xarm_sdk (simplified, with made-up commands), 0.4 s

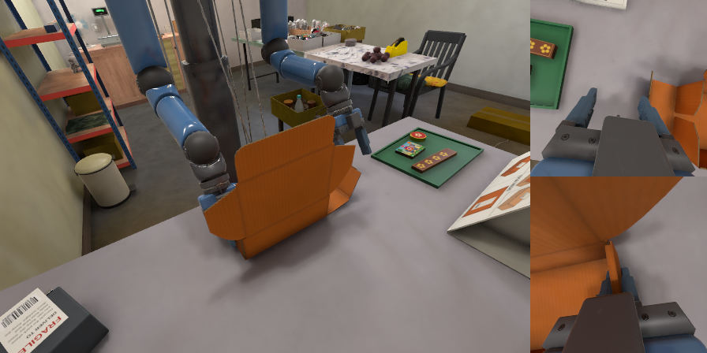R 515 -197 28, 54 -1 -84, -1 -100 0, 14. L 483 201 84, 56 2 -83, 5 -100 1, 76. Base. Camera 892 -287 495, -71 34 -61, 49 87 -9
right.set_servo_cartesian([514.8, -197.0, 28.0, 179.9, -32.6, -0.5])
right.set_gripper_position(130)
left.set_servo_cartesian([482.8, 201.4, 83.8, 179.3, -33.8, 3.1])
left.set_gripper_position(684)
base.move(0.0, 0.0, 0.0)

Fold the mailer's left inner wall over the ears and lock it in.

right.set_servo_cartesian([517.3, -197.8, 19.7, 180.0, -33.8, -0.2])
right.set_gripper_position(120)
left.set_servo_cartesian([484.8, 154.5, 118.2, 177.6, -33.6, 3.9])
left.set_gripper_position(686)
base.move(0.0, 0.2, 0.0)
